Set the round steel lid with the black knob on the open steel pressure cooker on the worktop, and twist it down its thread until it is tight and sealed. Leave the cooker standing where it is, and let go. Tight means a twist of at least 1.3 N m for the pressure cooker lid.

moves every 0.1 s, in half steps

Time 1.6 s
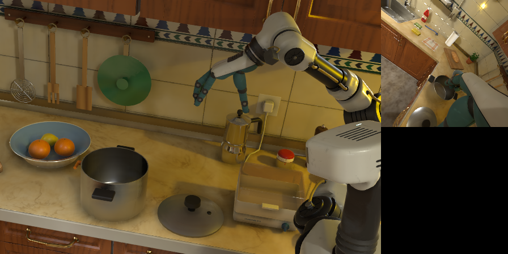C528 R536627521499600500401499514096t515488623i521606624m504606625r487607622l472604602e627625520

R497450497e503452503
R497450497e503448501
R497450497e503452503
R497452497e500456506
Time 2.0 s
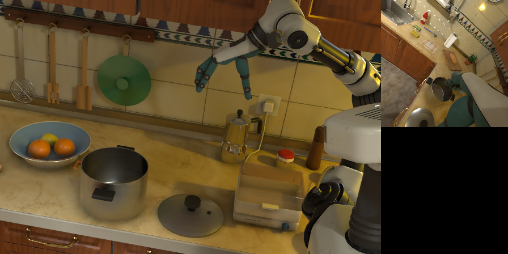C528 R536618521499600500401499514096t515488623i521606624m504606625r487607622l472604602e628613519

R497452497e502454506
R497452497e501454504
R497450497e502450499
R495452498e500454504
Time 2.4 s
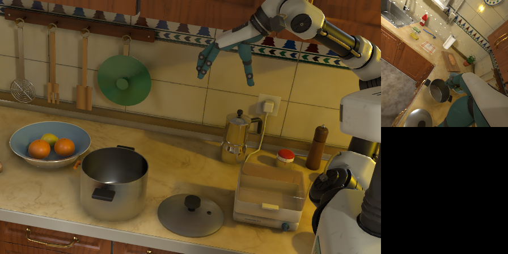C528 R536610521499600500401499514096t515488623i521606624m504606625r487607622l472604602e629602518

R495452498e500454504
R497456497e497462510
R497456497e498460507
R497458497e497464510
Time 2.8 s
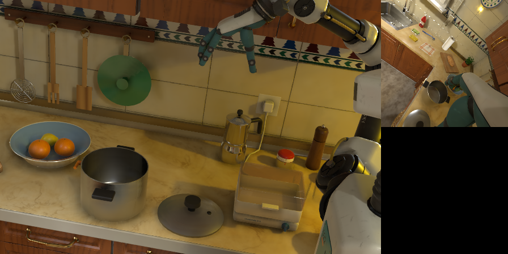C528 R535601521499600500401499514096t515488623i521606624m504606625r487607622l472604602e630592518

R495454498e498458505
R494456496e497462508
R494456496e497462508
R497456497e497464510
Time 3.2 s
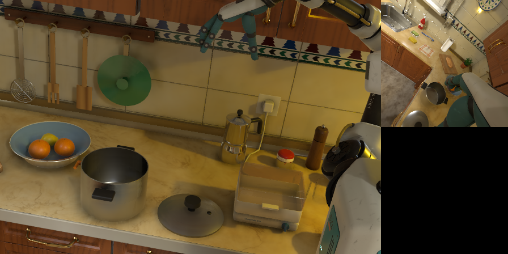C528 R535593521499600500401499514096t515488623i521606624m504606625r487607622l472604602e630583517

R497454497e497462508
R497458497499500498500e495466510
R495462498e492476518
R495470498e489492528
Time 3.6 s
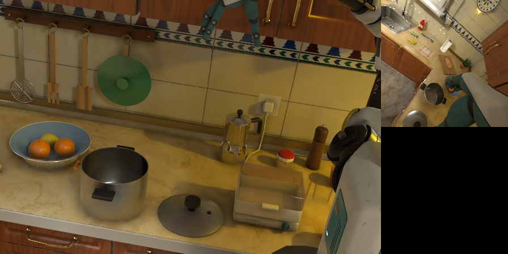C528 R535586521500600500401500514096t515488623i521606624m504606625r487607622l472604602e630575518

R495480498e491500522
R495488498e494504513
Re498506505
hold
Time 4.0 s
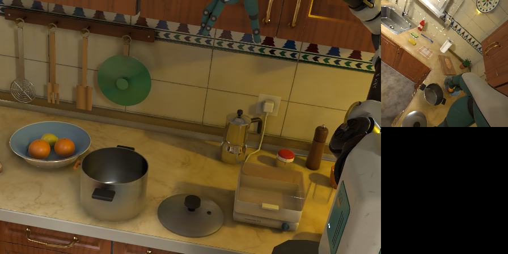C528 R535584521500600500401500514096t515488623i521606624m504606625r487607622l472604602e629574520

hold
R497496497
R494498500500502500500
R488504507499504498500
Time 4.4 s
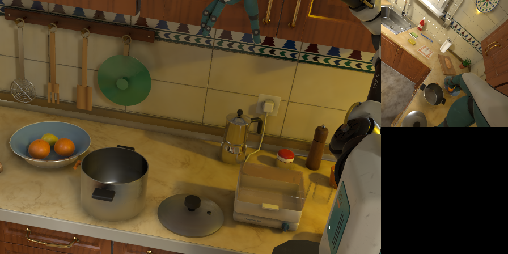C528 R535585521500600499401500514096t515488623i521606624m504606625r487607622l472604602e629574520

R478512515499508498500
R471522524499512496500
R463532531497518497500
R455542540496522495500
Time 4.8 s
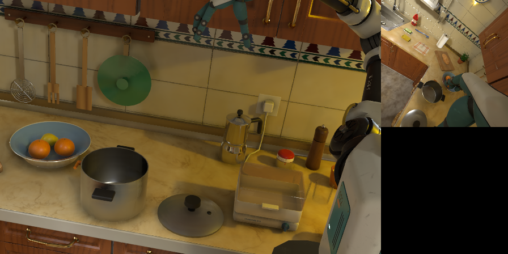C528 R529590527502600498403502523096t515488623i521606624m504606625r487607622l472604602e624577524

R449552547496526495500
R446564550495530493500
R444576551494534496500
R443588554494538496500
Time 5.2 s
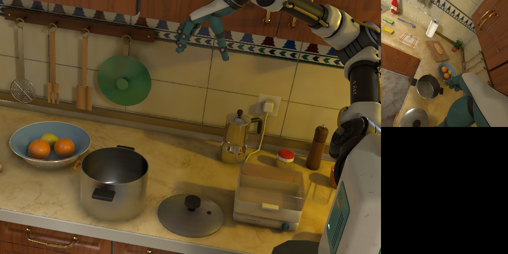C528 R520604537504600492410507543096t515488623i521606624m504606625r487607622l472604602e614586531

R447600557494540496500
R451612557496544495500
R456624553496548495500e451602518
R465632548499552496500
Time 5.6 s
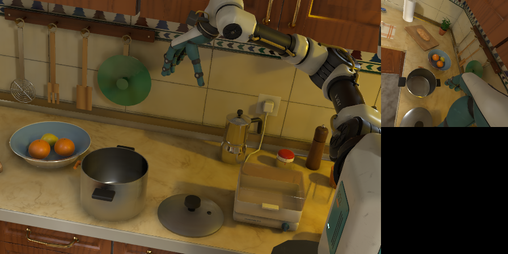C528 R511627548505599487427512567096t515488623i521606624m504606625r487607622l472604602e603604536

R476640543499552496500e465610503
R488646537499554498500e469618492
R499652532501554497500e480620486
R512646525503554497500
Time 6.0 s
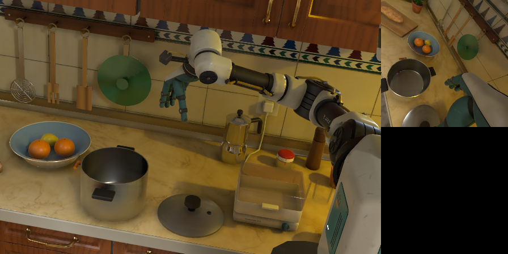C528 R509656556501599485456514589096t515488623i521606624m504606625r487607622l472604602e598626535

R524640519505552496500
R536636510507552497500
R544628505509548496500
R551616498509544496500
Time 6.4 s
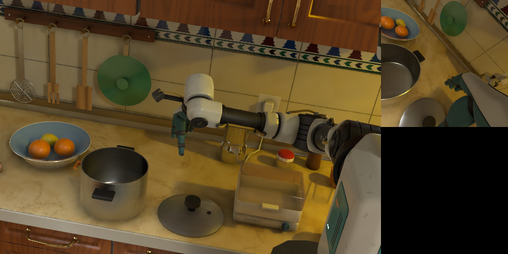C528 R516683558499599489489511599096t515488623i521606624m504606625r487607622l472604602e598646529

R551604494509540496500
R552588491511536496500
R549576488509532496500
R544562487509526496500
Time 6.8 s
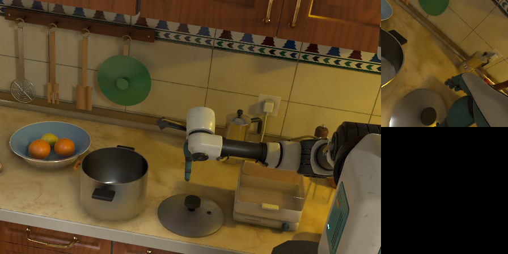C528 R526701557499600496513504599096t515488623i521606624m504606625r487607622l472604602e602660521

R536548488507520497500
R529534491506516498500
R519520493504510499500
hold
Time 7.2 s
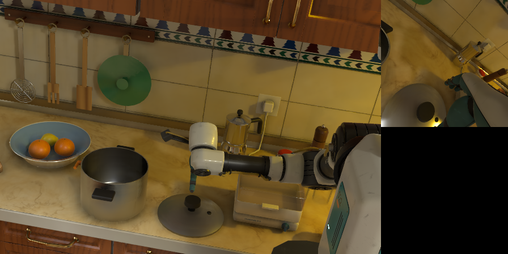C528 R531707556500600500522500598096t515488623i521606624m504606625r487607622l472604602e605666517

R501500497
hold
hold
hold
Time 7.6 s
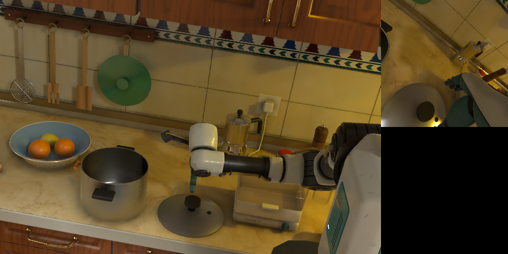C528 R531707556500600500522500598096t515488623i521606624m504606625r487607622l472604602e605666516

hold
R499494496
hold
R499494496
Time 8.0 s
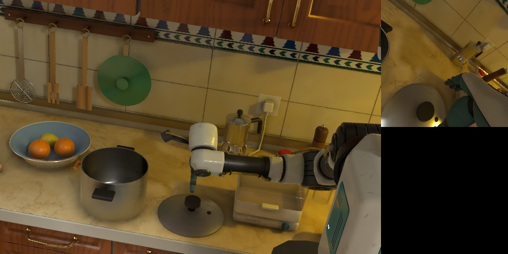C528 R531707556500600500522500598096t515488623i521606624m504606625r487607622l472604602e605666516

hold
hold
hold
R497518499t500511501i500489501m500488500r500488500l500491504
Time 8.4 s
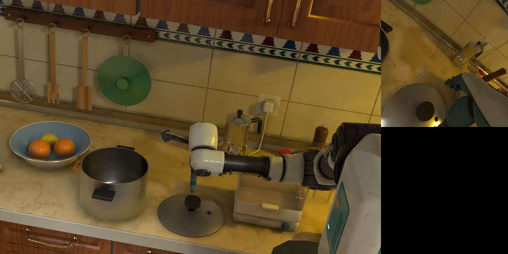C528 R531707556500600500522500598096t515488623i521606624m504606625r487607622l472604602e605666516

R497540499
R497564497t500513501i500487501m500488500r500489500l500493504
R495570498t500511500i500490500m500489500r500489500l501493503
R497570499t500511501i500495501m500497500r500494500
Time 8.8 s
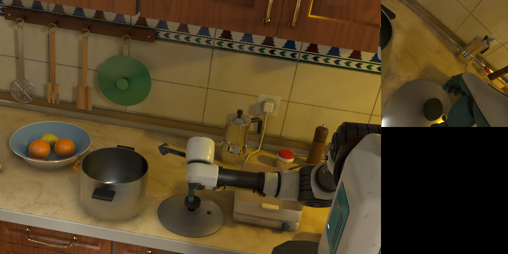C528 R530719556500600499522501598070t515504625i521589626m504590625r488590622l472593608e603673509

R497560499t500504500i500498500m500496500l501494502
R499542498t500507500i500498500m500498500r500498500
R499526498t501523497i500488499m500492499l500498501
R499510498t500499500i500498500m500498500
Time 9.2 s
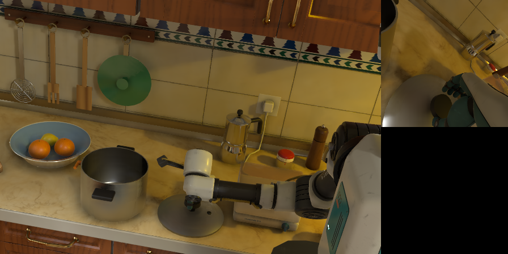C528 R530728556500600499522501598052t515517624i521582626m504585625r488587622l473589609e601678504

R499502498t500493500
Rt500488500i500505500
Rt500502500i500497500m500495500r500495500l500497500
Rt500504500i500497500m500495500
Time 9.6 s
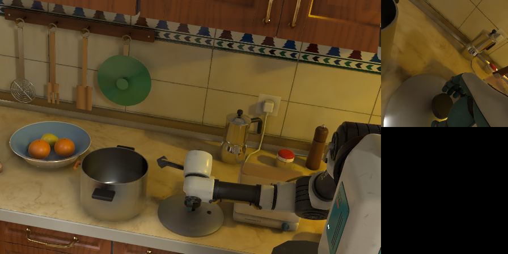C528 R530728556500600500522500598059t515510625i521584626m504584625r488585622l473586610e601678503

Ri500497500m500495500r500495500l500497500
Rt500504500i500496500m500495500r500495500l500497500
Rm500495500r500495500l500496500
Rt500504500i500495500m500495500r500495500
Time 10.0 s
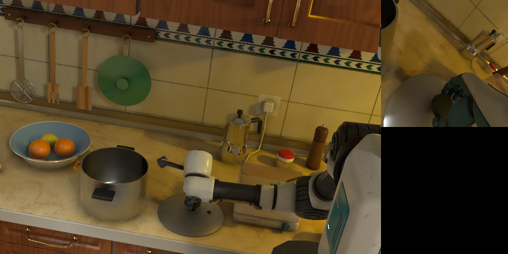C528 R530728556500600500522500598049t515515625i521579626m504578625r488578622l473582610e601678503

Rt500504500i500494500m500499500r500495500l500497500
Rt500504500i500494500r500495500l500497500
Rt500506499i500496499m500497499r500495500l500492500
Rt501523495i500488497m500492498
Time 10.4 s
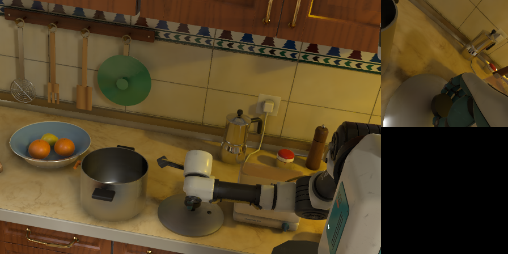C528 R530728556500600500522500598046t515516625i521577626m504578625r488573622l473578610e601678503

Rt503538488i499479495m500488497
Rt504542485i499476494m500487497
Rt504542484i499475493m501485496r500498500l500498500
Ri499474493m501484496
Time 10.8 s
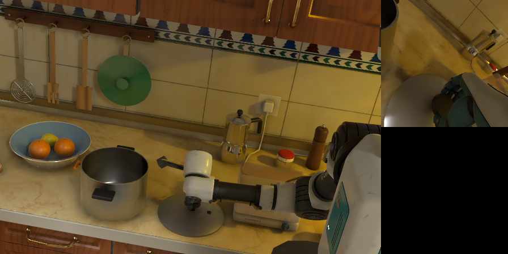C528 R530728556500600500522500598043t515520624i521577625m504577625r488570622l473572610e601678503

Rr500498500
Rt503534489i499477495m501486497
Rt502529492i499480496m501488497
hold
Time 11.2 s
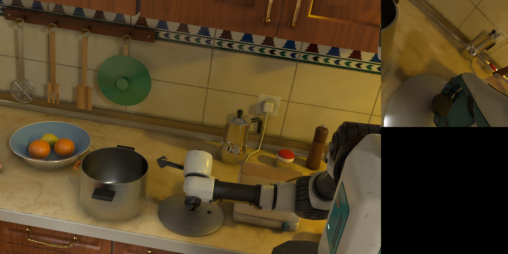C528 R530728556500600500522500598043t515519624i521577626m504577626r488569622l473572610e601678503

R501492497500502500500
R500482496500504500500
R500466496502500499500t503532490i499479495m500487496
R499448496502492499500t503536488i499477494m500486496
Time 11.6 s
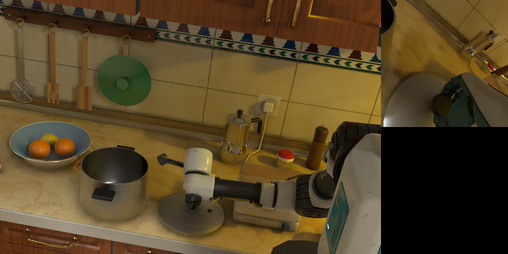C528 R530725556501600500522500597043t515519624i521576626m504577625r488569622l473572610e601678504

R500432494503482497500t504540486i499475494m501485496
R499424492502478495500t504542484i499474493m501484496
R498420490501474491500
R496420491500476489500
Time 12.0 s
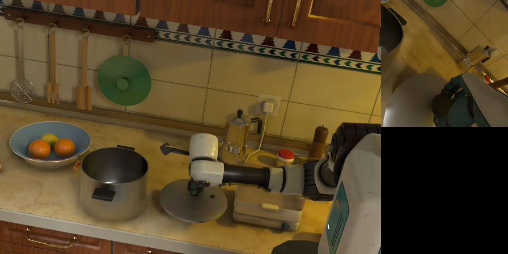C528 R530711555504600501507498600042t515520624i521577626m503577626r488569622l473572610e606671512

R492418490501474487500
R489418489503474486500
R488420490503472486500
R482416492501470487500
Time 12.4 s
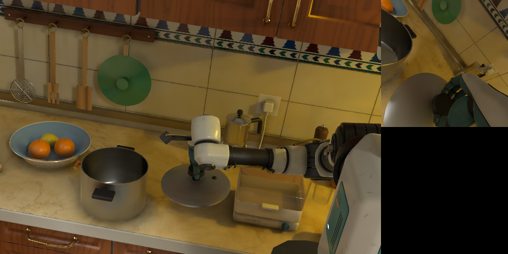C528 R529696553513599505489497599042t515520624i521577626m503577626r488569622l473572610e606661520

R468420495500468489500
R451428499498464494500
R437442502496460500500
R433462508493460505500
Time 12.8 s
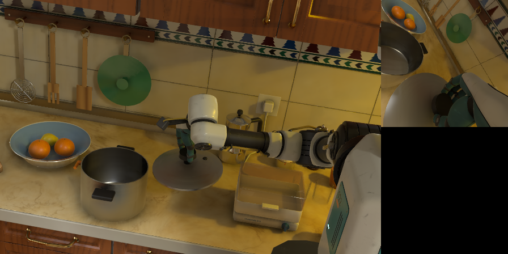C528 R520684554515599506465499594042t515520624i521577626m503577626r488569622l473572610e601655524

R431480511493460509500
R434492512491460510500
R436496511493460509500
R438498511493460509500
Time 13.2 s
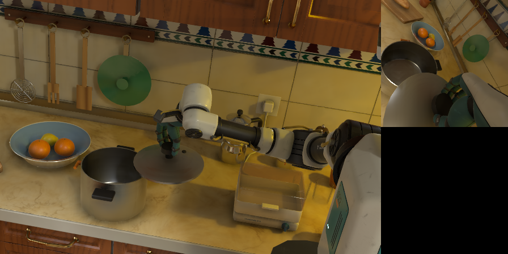C528 R507683557508600503441502581042t515520624i521577626m503577626r488569622l473572610e596656524

R440500510495460508500
R440498512497460508500
R440498510497460508500
R440498510496458506500
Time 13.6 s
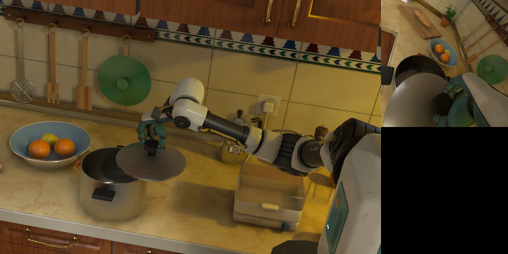C528 R494684559503600501421502562042t515520624i521577626m503577626r488569622l473572610e588659521

R439498508497458503500
R439496508499458503500
R436496507500458504500
R436500507499458503500
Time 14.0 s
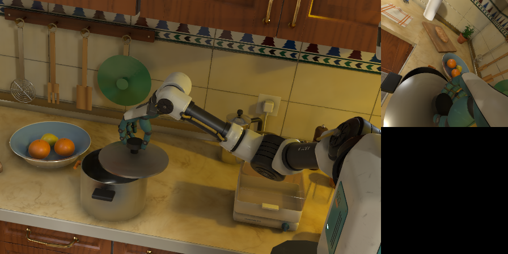C528 R482685562501600500407501537042t515520624i521577626m503577626r488569622l473572610e574660517

R440504506501458502500
R449508502501458502500t503541485m501484495
R462510501501458502500
R473508502501458502500
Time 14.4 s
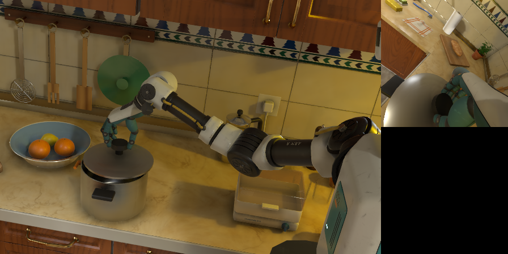C528 R472688563501600499400501509042t515520624i521577626m503577626r488569622l473572610e559655513

R485502499501468502500
R495496498501482502500
hold
hold
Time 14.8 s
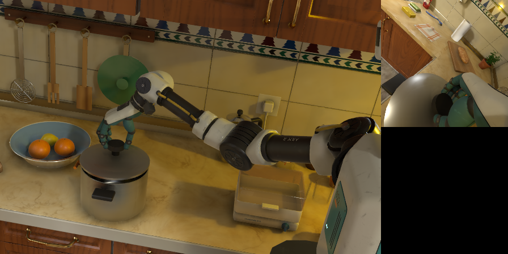C528 R470689563500600500400500498042t515520624i521577626m503577626r488569622l473572610e553651513

hold
hold
hold
R504492494
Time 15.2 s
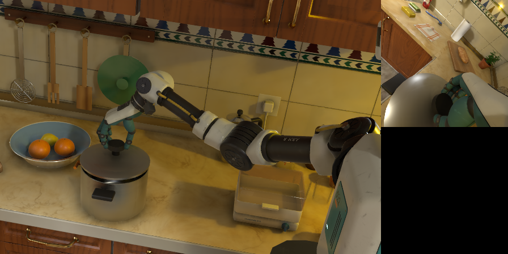C528 R470689563500600500400500498042t515520624i521577626m503577626r488569622l473572610e553651513

R506492493
hold
hold
hold
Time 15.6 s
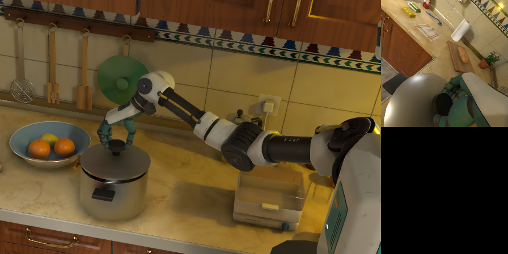C528 R471689563500600500400500498042t515520624i521577626m503577626r488569622l473572610e554651513

R503498497
R501506497
R501512497
R501512497
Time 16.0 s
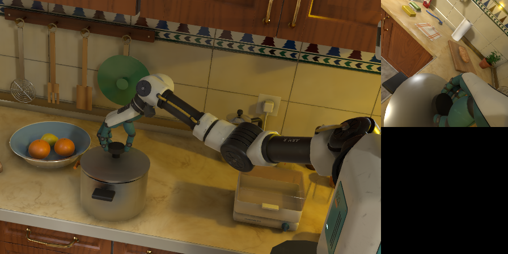C528 R471692563500600500400500498042t515520624i521577626m503577626r488569622l473572610e554651512

R503508497
R503502497500502500500
R503500497500510500500
R503500497500520500500
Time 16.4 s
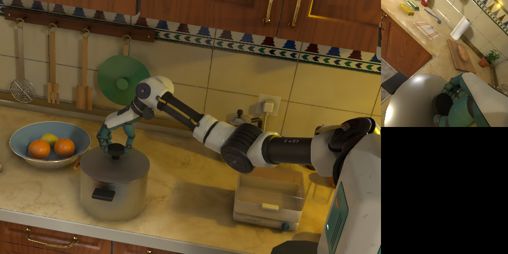C528 R470693563500600500400500502042t514519624i521576626m503577626r488569622l473572610e554652512

R503500497502532499500
R503500497500538500500m501483494
R503500497500540500500
R502500499500536500500
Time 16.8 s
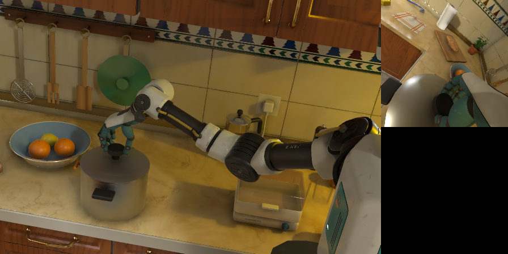C528 R470693562499600500403500525042t512520624i521576626m504577625r488569622l473572610e557657510

R502498499500524500500
R504498499t507541485
hold
hold
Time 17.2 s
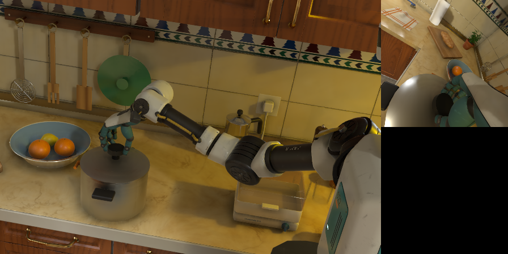C528 R470693562499600500405500532042t512520624i521576626m504577625r488569622l473572610e557659509

R504502499t507536488i499478495m501486496
Rt507531492i499488498r500501500
Rt505504502i499513498m501504499r499510501l499504500
Rt504470499i500537491m500525496r499530498l499515499
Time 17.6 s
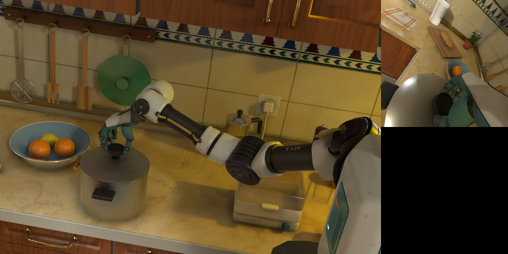C528 R470693563499600500405499532044t513520625i522579625m504579625r488571622l473572610e557659509

Rt505449486i501548484m500543488r500548490l495537489
Rt501449482i500537486m499543486r501545486l496544479
Rt500469483r501529487l498532480
Rt498489491i499508494l502516487
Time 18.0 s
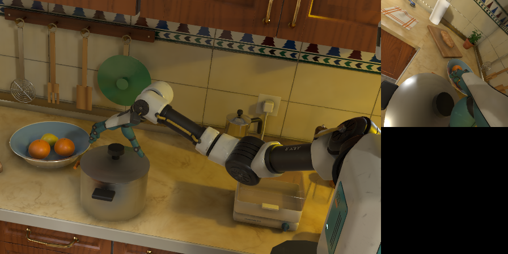C528 R470694563500600500405500532096t517466609i521626610m504626611r488625609l468619590e557659509

Rt498497496m500506496r500508494l501508491
Rt499499498
R501502497
R499512498
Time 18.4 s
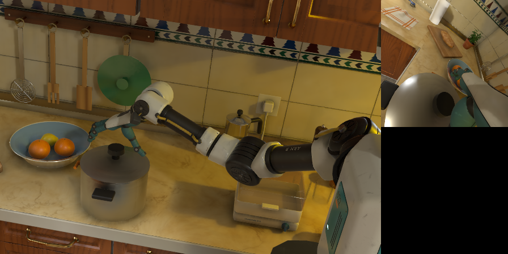C528 R470694563500600500405500532096t516464606i521630607m504630608r488631605l469625584e557659509

R499524498
R499532498
R501540497
R501544497
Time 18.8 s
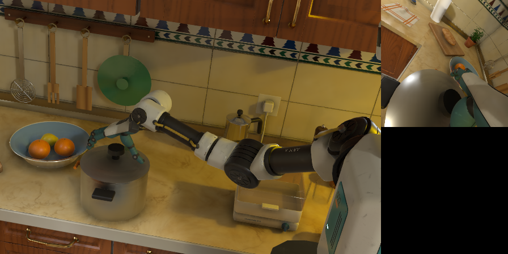C528 R470702563500600500405500532096t516464606i521630607m504630608r488631604l469625584e557660508

R503542497
R501534497
R503528497499508498500
R503532497499516498500i500499501
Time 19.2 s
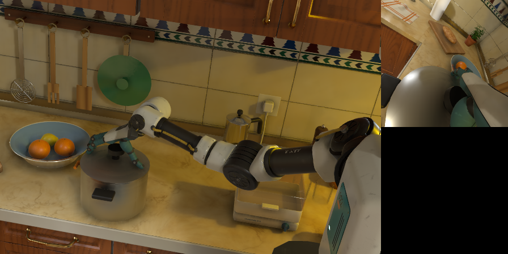C528 R470705563499600500406499535096t515463605i521631606m505632607r488631604l469625584e555660506

R503536497499526498500t500501502m500498502
R503538497499534498500m499497502
R503538497498538501500t501502503i499497502
R503538497498540501500m498496503
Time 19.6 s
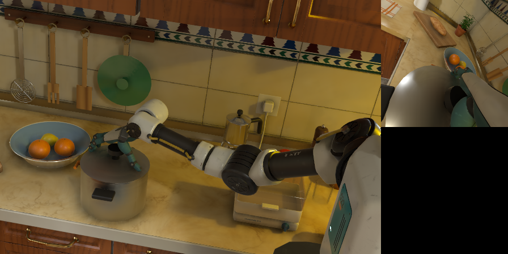C528 R470705563500600500415500553096t512463605i522632606m506633606r488631604l469625584e554662504

R503538497500540500500t503502503i498496503m497495504
R503538497500542500500t505502503
R503538497500542500500t507502503m496494504
R503538497500544500500t509503504i497495504m495493505
